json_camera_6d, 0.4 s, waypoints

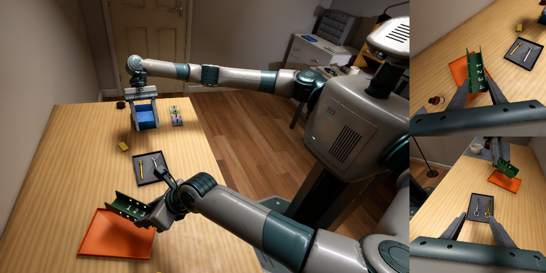R -240 -39 925, 19 98 3, -92 19 -35, 70. L -175 230 651, -63 42 65, 39 -55 74, 50. Camera 1520, 10 -76 -64
{"right": {"position": [-0.240, -0.039, 0.925], "rotation": [0.354, -0.040, -0.934, -0.916, 0.188, -0.355], "gripper": 0.070}, "left": {"position": [-0.175, 0.230, 0.651], "rotation": [-0.671, -0.718, -0.183, 0.391, -0.553, 0.736], "gripper": 0.050}}

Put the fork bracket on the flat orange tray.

{"right": {"position": [-0.240, -0.040, 0.925], "rotation": [0.354, -0.040, -0.934, -0.915, 0.189, -0.355], "gripper": 0.070}, "left": {"position": [-0.212, 0.269, 0.660], "rotation": [-0.696, -0.667, -0.265, 0.282, -0.593, 0.754], "gripper": 0.040}}
